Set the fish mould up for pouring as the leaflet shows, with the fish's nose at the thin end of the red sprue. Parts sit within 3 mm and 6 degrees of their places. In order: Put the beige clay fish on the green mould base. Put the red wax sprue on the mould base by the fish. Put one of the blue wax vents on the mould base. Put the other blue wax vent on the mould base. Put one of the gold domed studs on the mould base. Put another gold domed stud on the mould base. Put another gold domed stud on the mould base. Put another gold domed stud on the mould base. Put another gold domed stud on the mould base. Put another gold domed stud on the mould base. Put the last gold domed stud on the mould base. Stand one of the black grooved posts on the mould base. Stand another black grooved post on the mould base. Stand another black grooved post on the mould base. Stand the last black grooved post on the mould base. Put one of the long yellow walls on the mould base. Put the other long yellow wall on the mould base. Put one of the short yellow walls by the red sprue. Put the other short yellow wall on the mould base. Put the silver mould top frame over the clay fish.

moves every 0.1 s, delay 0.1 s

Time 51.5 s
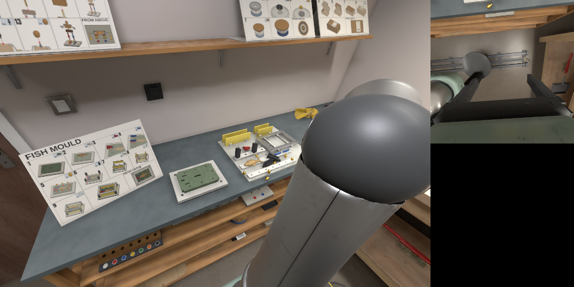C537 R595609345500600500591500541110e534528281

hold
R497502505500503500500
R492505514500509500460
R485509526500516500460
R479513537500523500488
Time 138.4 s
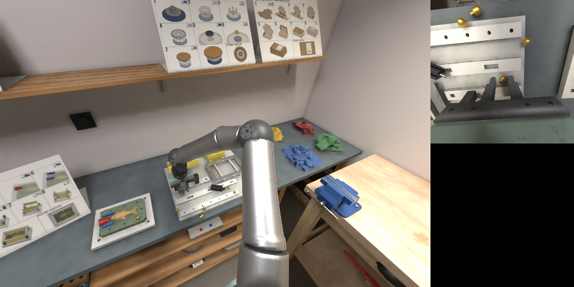C537 R460680383500600500409500459028e528571349

R500514500
R500508500
R500504500
hold
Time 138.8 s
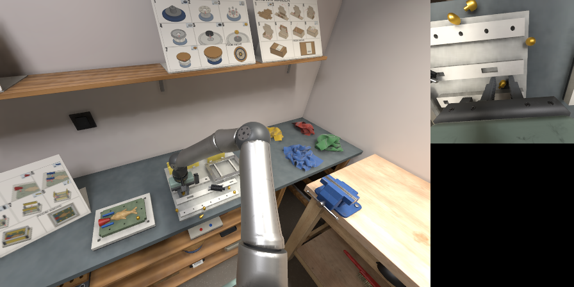C537 R460685383500600500409500459028e527575351

hold
R500500500500500500497
hold
R500500500500500500497
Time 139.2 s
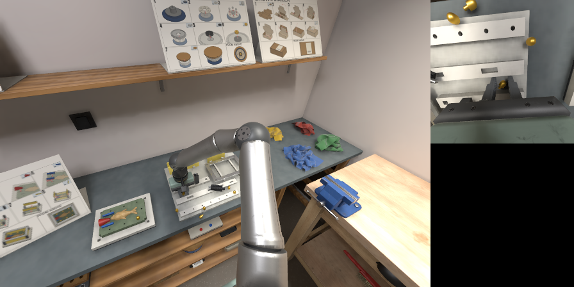C537 R460685383500600500409500459025e527575351

hold
R500500500500500500497
hold
R500500500500500500497
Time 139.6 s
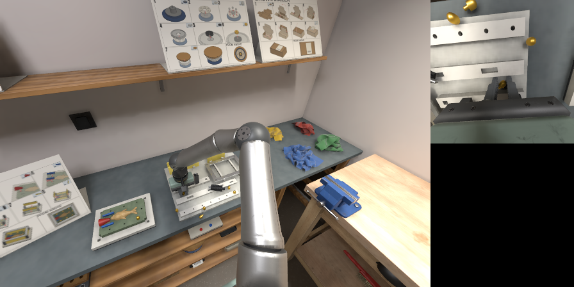C537 R460685383500600500409500459019e527575351

hold
R500500500500500500497
hold
R500500500500500500497
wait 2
R499494499
R498487499
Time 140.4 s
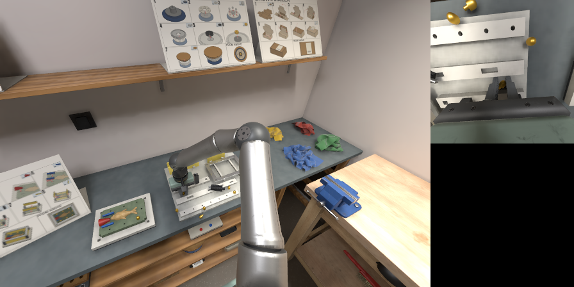C537 R460685383500600500409500459016e527574351

R495476497
R489467494
R481468489
R474479485500499500500
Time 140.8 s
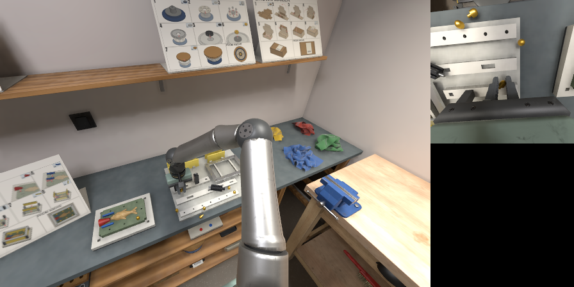C537 R456674381500600501409500459016e525567347

R468501483
R466520481
R469532483e472521512
R475534486
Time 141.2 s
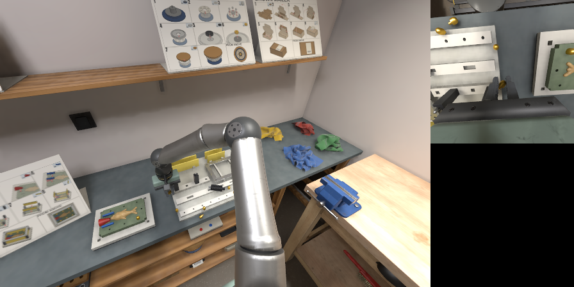C537 R443676373500600500409500458016e514572349

R484528491
R492519495
R497511499
R499506500
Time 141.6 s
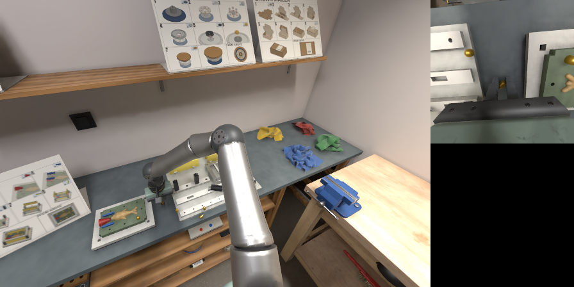C537 R436688369500600500409500458016e508577351

R500502500
hold
hold
hold
R500500500500500500511
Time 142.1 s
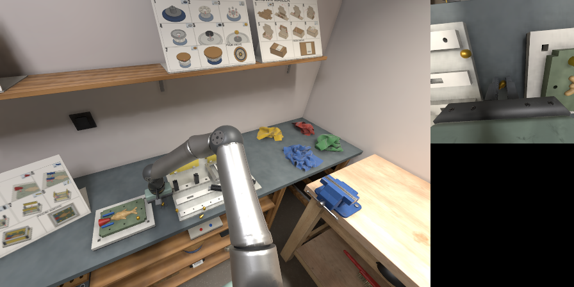C537 R436689369500600500409500458016e508578352

hold
hold
hold
R500499500
R500496500
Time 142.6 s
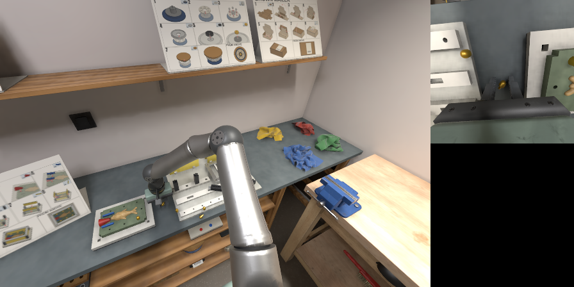C537 R436688369500600500409500458027e508578352

R500491500
R500485500
R500482500
R500483500
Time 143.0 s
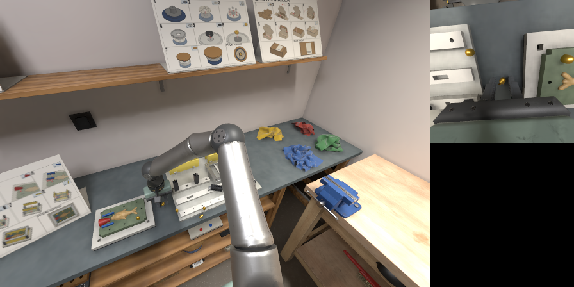C537 R436682369500600501409500458027e509574350

R500489500
hold
R500499500
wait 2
R500500500499506500500
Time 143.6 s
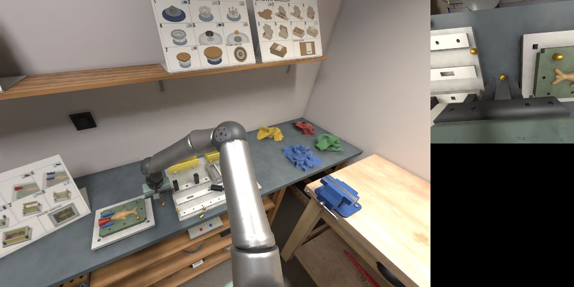C537 R436680369500600500409500458027e510573349

R500500500499514500500
R500500500499524500500
R500500499498531500500
R499500499498536500500
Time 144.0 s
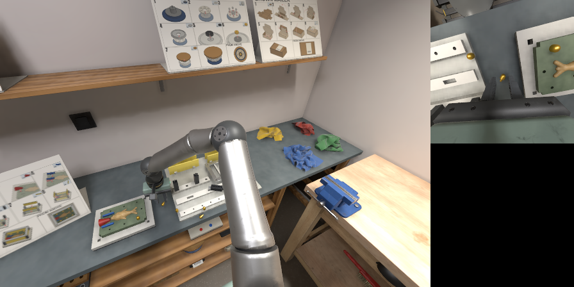C537 R436679369500600499401500485027e508571348

R499499499498538500500
R499499499498539500500e495494495
R499500499498539501500
R499500499498539501500
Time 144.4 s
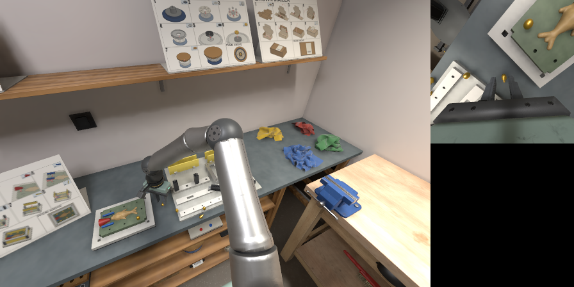C537 R436679369498600496406500535027e506568346

R499500499498539501500
R498500500498539501500
R499500501499539502500
R499500500499539502500
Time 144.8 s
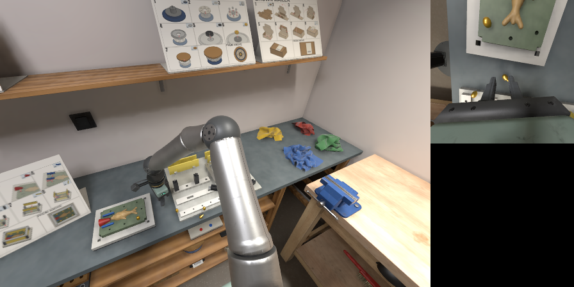C537 R435679369493600496450500586027e502563341

R499499500499539502500
R499499501500539502500
R499500501500539502500
R499500500500539502500
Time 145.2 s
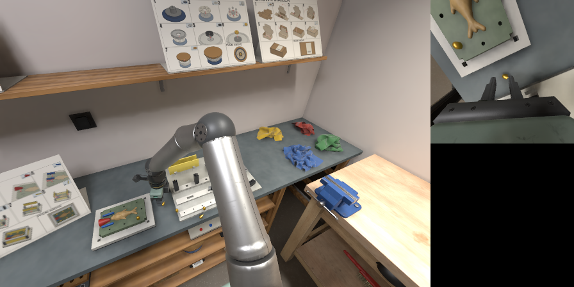C537 R435679369489599501508500600027e497558335

R499500501501540502500
R500499501501539502500
R500499501501539502500
R500500501502539501500
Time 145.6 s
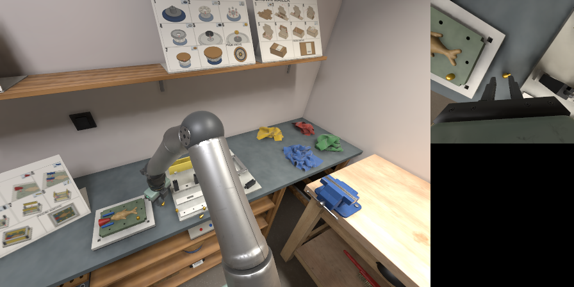C537 R434679370489599509564501577027e489554326

R500500501502539501500
R500500501502539501500
R501500501502539500500e478500481
R501499500502537500500
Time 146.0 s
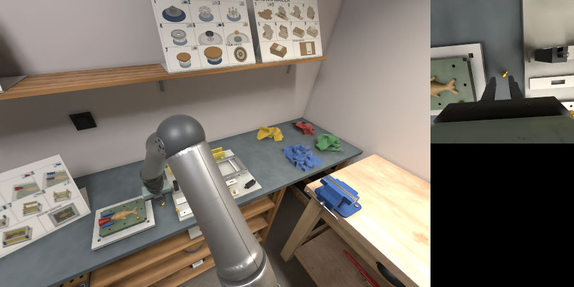C537 R434679370495598517596500527027e478553317

R502500500502534500500
R501500500502527500500
R500500500501518500500
R501500501500509500500
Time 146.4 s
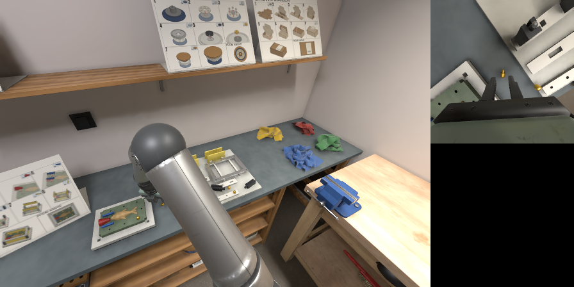C537 R435679370503598520599500484027e472554312

hold
R500500500
hold
R500501500
R500506500501502500500
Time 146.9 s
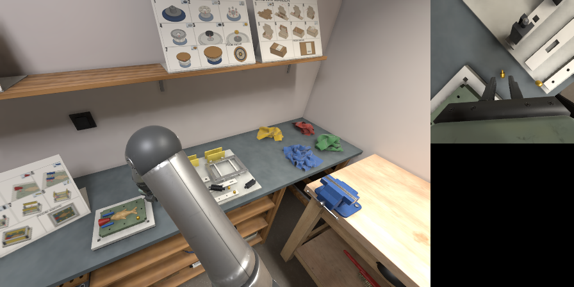C537 R435679370504598519597500476027e471554312

R500512500501503500500
R500517499500503500500
R500519500500503500500
R500514500
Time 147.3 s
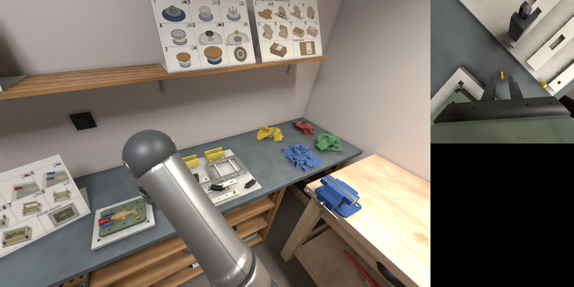C537 R435686370506598520596500471027e467558313

R500508500
R501503500
R500501500
hold
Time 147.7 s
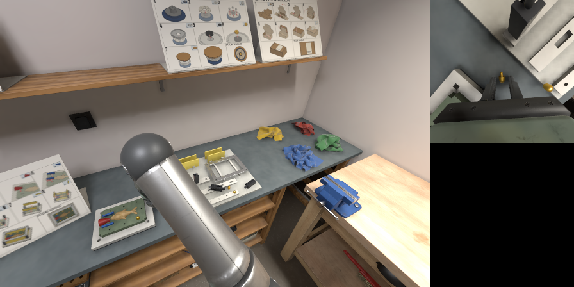C537 R435688370505598520596501471027e466559314

R500500500500500500473
hold
hold
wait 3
R499495499498502500500
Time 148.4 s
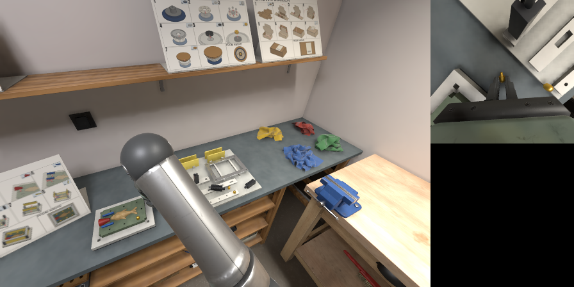C537 R435688370505598520596501471013e466559314

R498490498495504502500
R496486496489508505500
R494484493483512507500
R491486490478516511500
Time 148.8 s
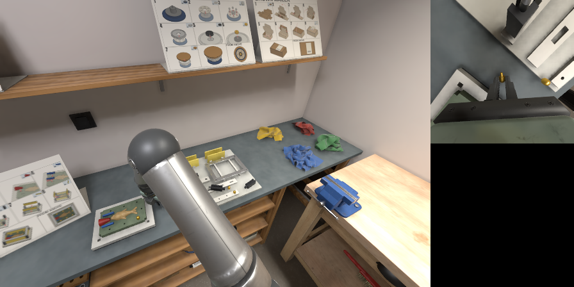C537 R434683368502600508592501462013e474557319

R488488489474519515500
R487489490473520518500
R486489490475520520500
R485488490477520521500
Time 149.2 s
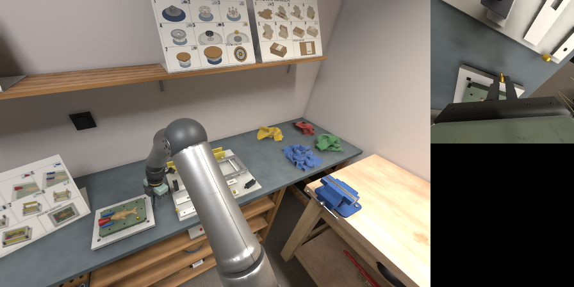C537 R429678364477594474578501437013e489560333

R484488492478521523500
R484488494479521526500
R485489495482521527500
R486491496485521528500
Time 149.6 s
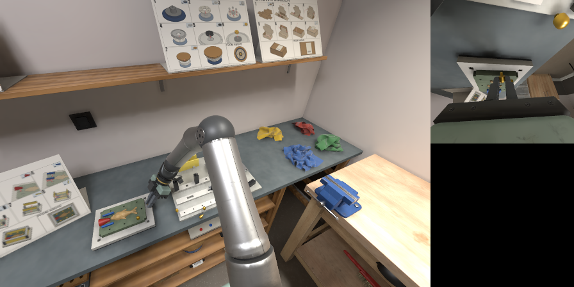C537 R423673361442571461557501418013e503565342

R487493497486521529500
R489497499489519527500
R491501500492516523500
R494503500495512517500
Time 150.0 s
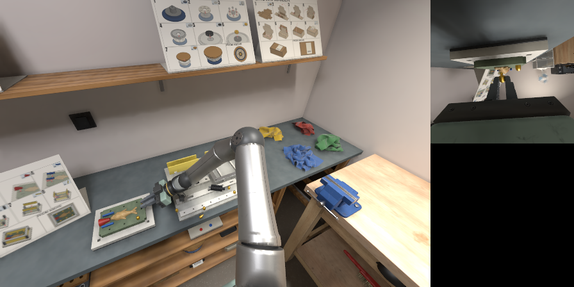C537 R416670359408529475526501403013e532591358

R497503500497508511500
R498502499499504506500
hold
hold
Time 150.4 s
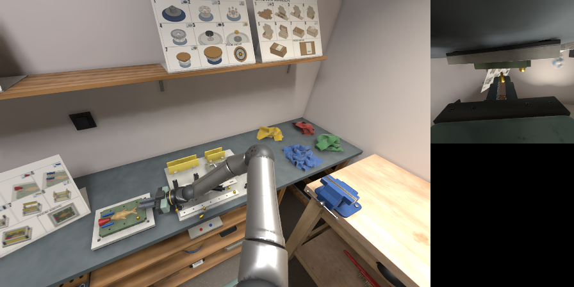C537 R415671360402514484516500401013e538602360

hold
R500503501499500500500
R500506501
R500508500
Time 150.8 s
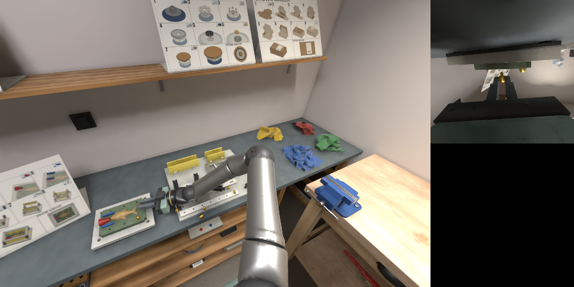C537 R415672360402514484516500401013e538603360

R500508500
R499507500
R500508500
R501507500
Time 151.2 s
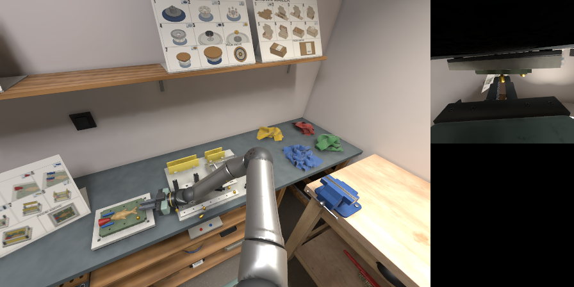C537 R414674360402513484516500401013e538605361

hold
hold
R501500500500500499510
R500500500500500499508
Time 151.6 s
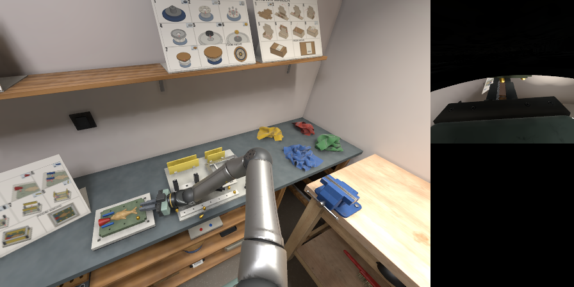C537 R415676360402514484516500401013e538606361

hold
hold
hold
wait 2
R501494499500499500500
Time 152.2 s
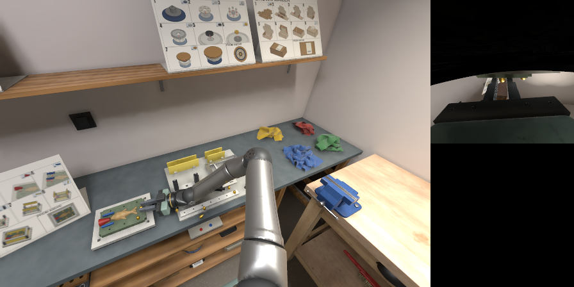C537 R415676360402515484516500401021e537606361

R503488499500498498500
R511486497502494494500
R519487495504489489507
R529491493506483483500
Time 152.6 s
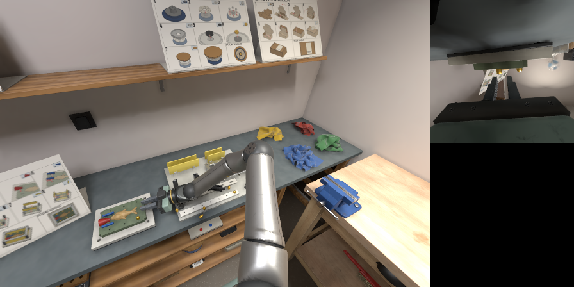C537 R418671359405521478523500403021e536597359

R538498491508478478500
R544504491512475476500
R547507492514474476500
R548508493516474477500
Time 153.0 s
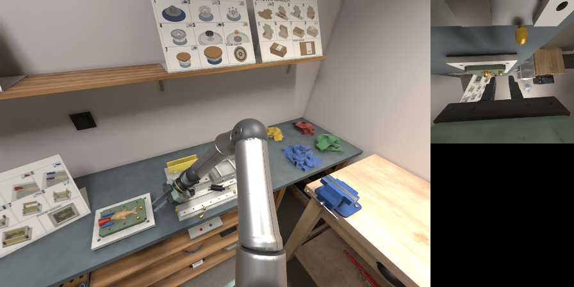C537 R438671355433558454558502418028e520566346

R548508495519474478500
R548509496521474480500
R548509497523473482500
R548509498524473485500
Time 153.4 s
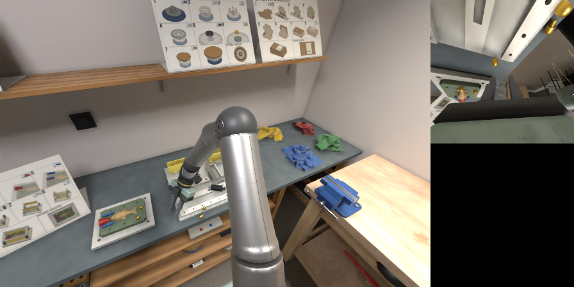C537 R459675353473587459585502447028e510553333

R547508500525474488500
R543508501525476490500
R538507501523477492500
R528505501518482495500
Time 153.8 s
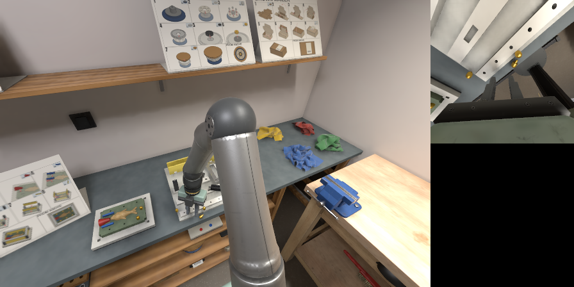C537 R478678353497599488598501482028e506543320

R519504501513488497500
R510503500507493498500
hold
R501500500500500500500
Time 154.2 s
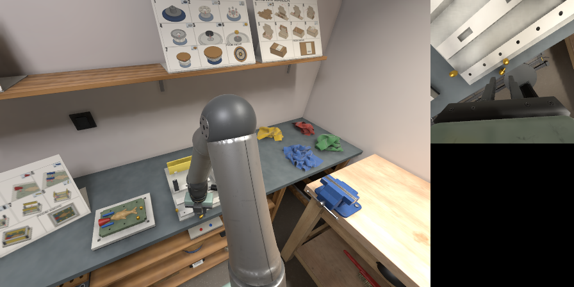C537 R483679353500600500600500494028e505541316

hold
R500500500
R499501500
R500507500
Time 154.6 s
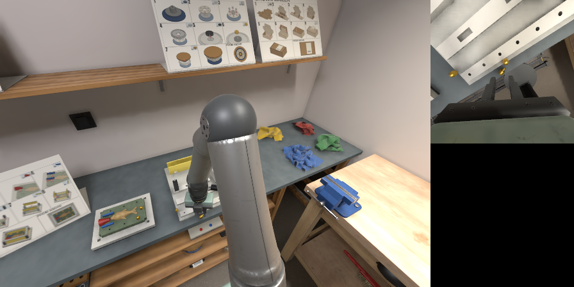C537 R483679353500600500600500493028e505541316

R500513500
R500517500
R500517500
R500513500
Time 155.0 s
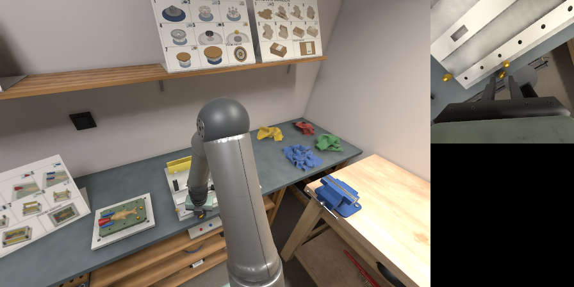C537 R483685353500600500600500493028e503544320

R499508500
R500504500
hold
hold
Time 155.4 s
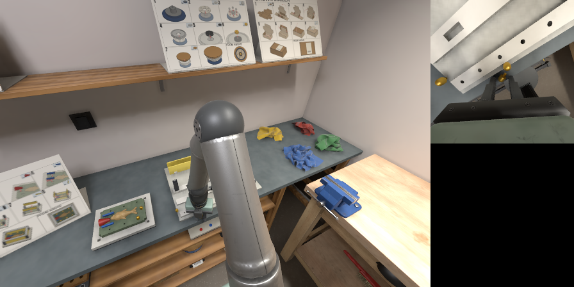C537 R483689353500600500600500493028e501546323

R500500500500500500497
hold
R500500500500500500497
hold
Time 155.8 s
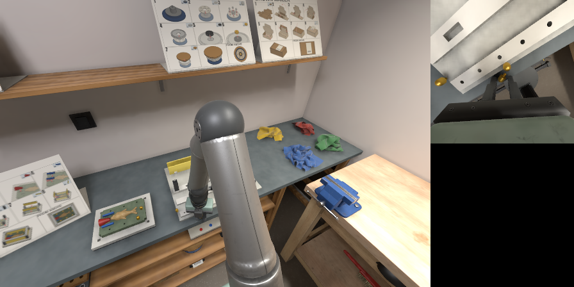C537 R483689353500600500600500493022e501546323

R500500500500500500497
hold
R500500500500500500497
hold
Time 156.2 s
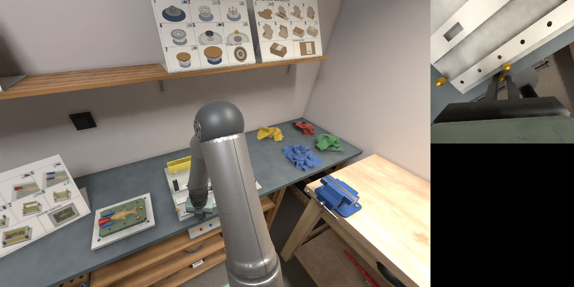C537 R483689353500600500600500493017e501546323

R500500500500500500497
hold
R500500500500500500497
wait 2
R500494500
R499488500500499500500
R494483498500497500500
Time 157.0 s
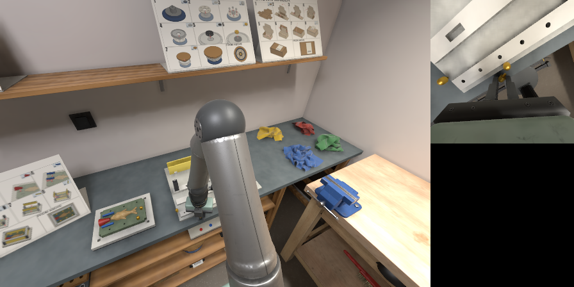C537 R483687353500600500600500494016e502546322

R486480497500495500500
R473483493500489500500
R461490490500483500500e490498494
R450501488500479500500
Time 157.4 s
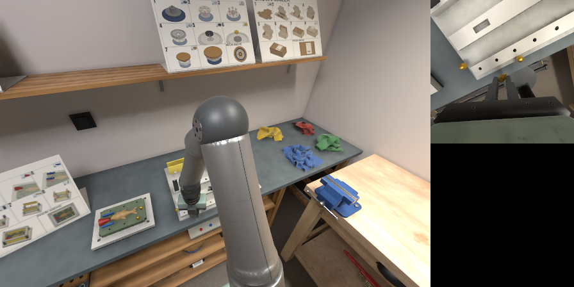C537 R472679350500600500599500511016e501542316

R445509486500477500500
R450514487500480500500
R462516490500484500500
R476515494500490501500
